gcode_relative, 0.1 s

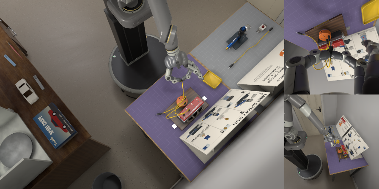R 575 -36 191, 55 -7 -83, 33 94 13, 3, tips 0 -17 159, 30 95 176, 0 10 161, -30 96 176. Base. Camera 903 -377 1388, -30 10 -95, 56 82 -9

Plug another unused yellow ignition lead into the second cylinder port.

G91 G1 X17.8 Y9.0 Z-6.0 A-2.7 B-3.1 C-1.5 S0.0
